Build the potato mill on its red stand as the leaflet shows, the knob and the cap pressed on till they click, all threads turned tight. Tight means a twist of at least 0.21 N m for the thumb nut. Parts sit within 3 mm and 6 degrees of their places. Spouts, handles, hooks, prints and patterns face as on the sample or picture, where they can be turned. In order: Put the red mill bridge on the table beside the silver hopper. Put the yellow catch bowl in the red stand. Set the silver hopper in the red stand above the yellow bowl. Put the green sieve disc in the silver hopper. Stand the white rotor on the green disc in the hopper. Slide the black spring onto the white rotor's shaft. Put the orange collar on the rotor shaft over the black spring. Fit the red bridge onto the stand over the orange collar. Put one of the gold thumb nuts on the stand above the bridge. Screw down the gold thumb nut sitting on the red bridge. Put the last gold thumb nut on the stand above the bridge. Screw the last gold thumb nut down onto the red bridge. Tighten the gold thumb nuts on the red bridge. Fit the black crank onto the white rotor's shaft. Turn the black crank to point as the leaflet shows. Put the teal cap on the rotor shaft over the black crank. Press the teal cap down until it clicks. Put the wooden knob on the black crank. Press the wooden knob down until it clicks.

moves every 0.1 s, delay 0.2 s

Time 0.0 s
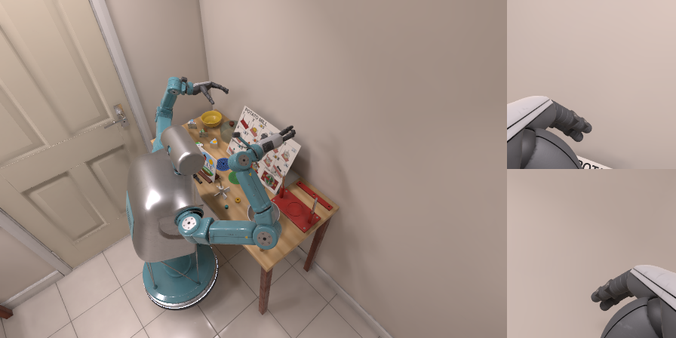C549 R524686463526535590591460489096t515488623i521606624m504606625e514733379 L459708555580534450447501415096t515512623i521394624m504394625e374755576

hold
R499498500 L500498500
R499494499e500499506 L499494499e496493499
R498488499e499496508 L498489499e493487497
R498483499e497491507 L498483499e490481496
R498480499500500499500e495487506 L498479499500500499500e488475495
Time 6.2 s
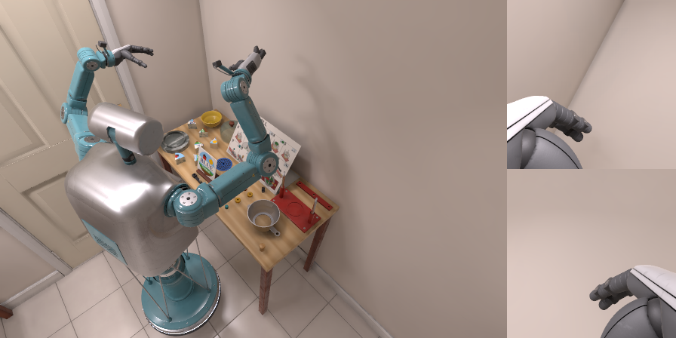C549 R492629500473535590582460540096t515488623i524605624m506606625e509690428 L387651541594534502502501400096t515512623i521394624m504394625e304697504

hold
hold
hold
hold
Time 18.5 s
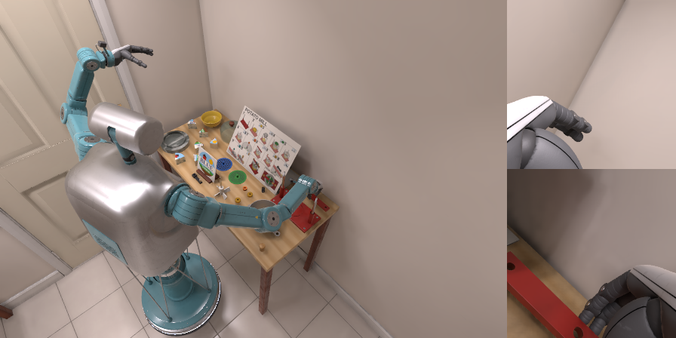C549 R577790465500600500575500566023t515528624i523566625m506565625e514733392 L387651542594534502502501400096t515512623i521394624m504394625e304697504

R488448491500497501500t502524492m499489496
R484450489500497500500
R482452487500497500500t502523492
R479452486500496501500
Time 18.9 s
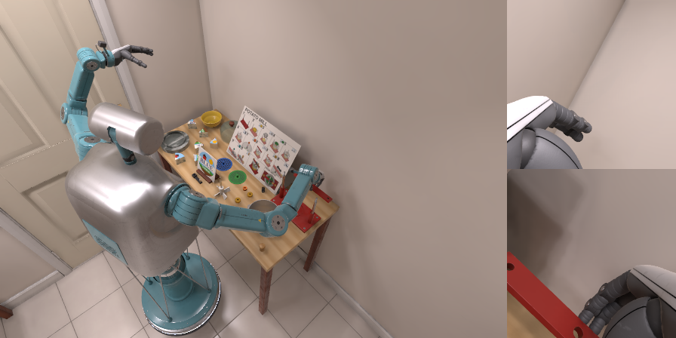C549 R574769462500600500573500569022t515528624i524566625m506565625e519727384 L387651542594534502502501400096t515512623i521394624m504394625e304697504

R477453485500496501500
R476455484500496501500t502521493m500489496
R476456484500495501500
R475455484500495501500
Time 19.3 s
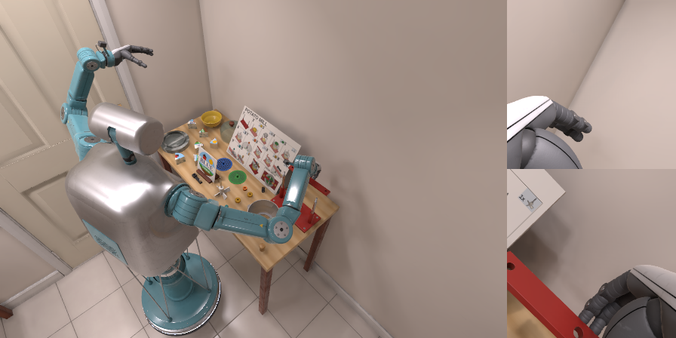C549 R565748456501600500569500572022t515529624i524566625m506565625e522720374 L387651542594534502502501400096t515512623i521394624m504394625e304697504

R475455484500495500500i499490497m500490496
R475455483500495500500e503479487
R475455483500495501500
R475455484500495501500t502520494
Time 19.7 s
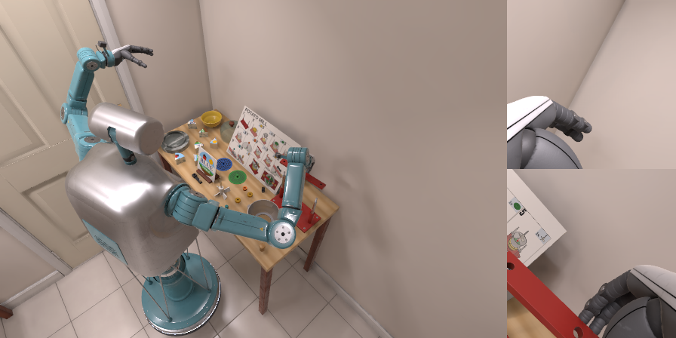C549 R554729449501600500564500577022t515528624i524566625m506566625e523713367 L387651542594534502502501400096t515512623i521394624m504394625e304697504

R475455485500495501500
R471457487500495501500
R465461489501494501500e503485504
R460475497501492500500e502483500
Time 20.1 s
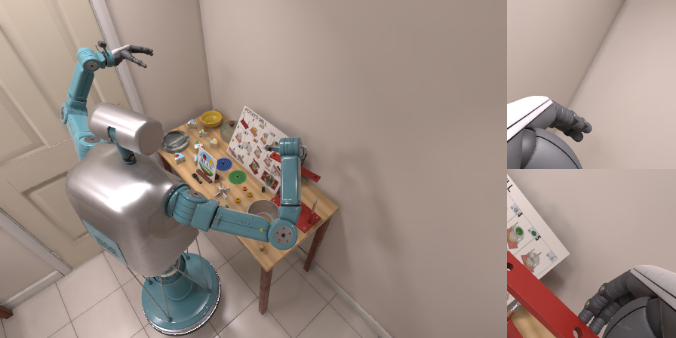C549 R543710442501600500558500582022t515528624i524566625m507566625e524705364 L387651542594534502502501400096t515512623i521394624m504394625e304697504

R456494507500491500500e501487502
R458513516500492501500
R464528522500493502500
R471536525500494501500
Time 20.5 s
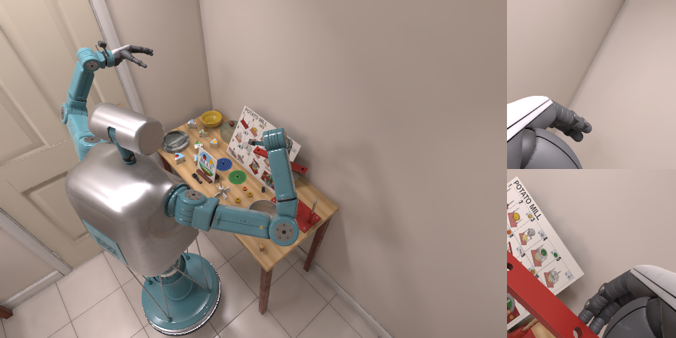C549 R526700441501600500549499587022t515528624i524566625m507565625e525699365 L387651542594534502502501400096t515512623i521394624m504394625e304697504

R474539525500495500500
R474539525501495501500
R475539525501495501500
R475539525500495500500
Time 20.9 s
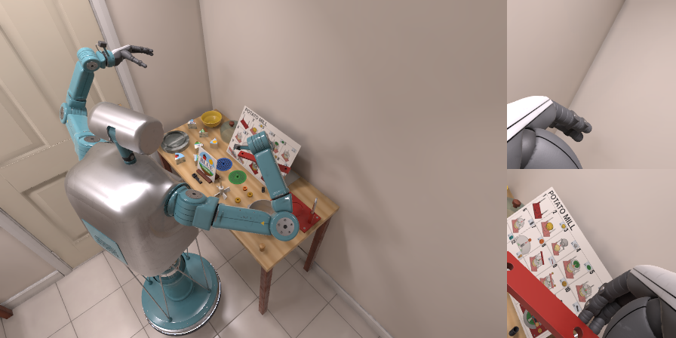C549 R512715451501600500541500591022t515528624i524566625m507565625e525705371 L388651542594534502502501400096t515512623i521394624m504394625e303697504

R475540525500495500500
R475540525500495500500
R475539524501495500500
R477536523501496500500
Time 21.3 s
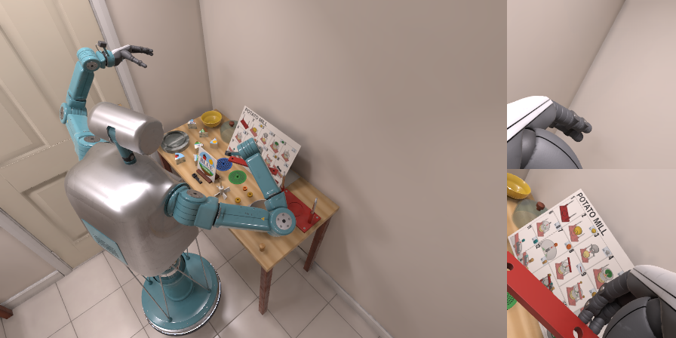C549 R501732462500600500534500594022t515528624i524566625m507565625e523715380 L387651542594534502502501400096t515512623i521394624m504394625e304697504

R480532520500496500500
R484526515500497500500
R489517511501498500500
R494509506
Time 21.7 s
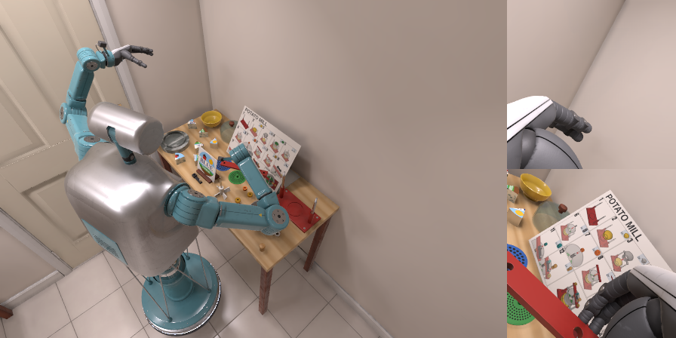C549 R491748472500600500527500596022t515528624i524566625m507565625e518726388 L387651542594534502502501400096t515512623i521394624m504394625e304697504

R498503502500499500500
hold
hold
B500501499
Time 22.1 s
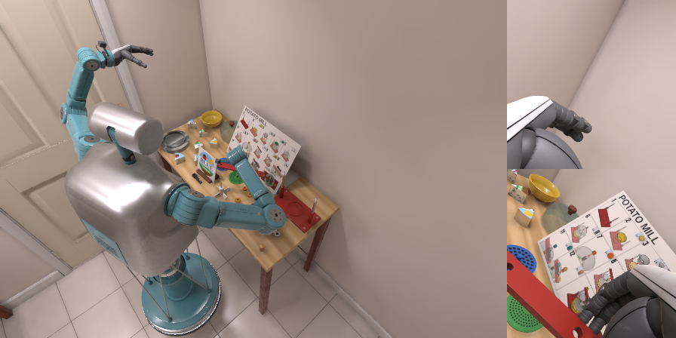C549 R488753475500600500525499597022t515528624i524566625m507565625e516729391 L387651542594534502502501400096t515512623i521394624m504394625e304697504

B499503493
B497508481
B495514468
B493520455
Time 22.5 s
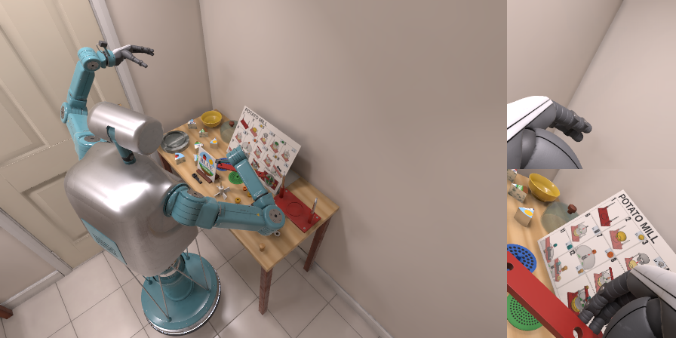C549 R488753473500600500526500596022t515528624i524566625m507565625e516729390 L389651542594534501500501400096t515512623i521394624m504394625e304697504

B491525445
B490528437
B490531432
B490532429
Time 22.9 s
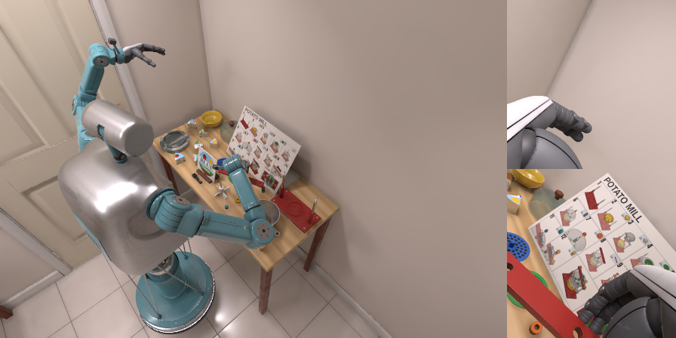C549 R489753461500600501541499591022t515528624i524566625m507565625e505729375 L400651543593534486485501401096t515512623i521394624m504394625e310697517

B490532428
B490531430
B490529435
B491526442
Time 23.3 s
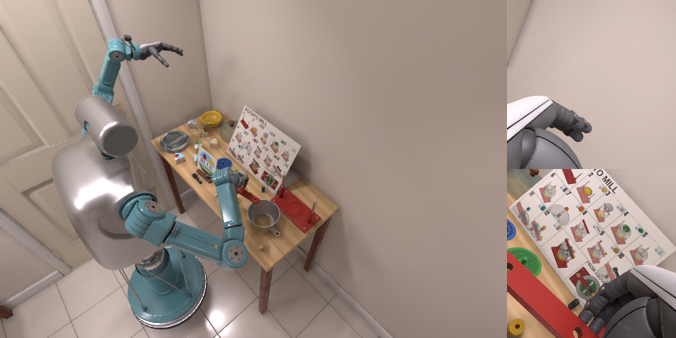C549 R485753442500600501560499580022t515528624i524566625m507565625e483729356 L417651542588534466464500407096t515512623i521394624m504394625e323697537

B493522451
B494516463
B496511475
B498505488
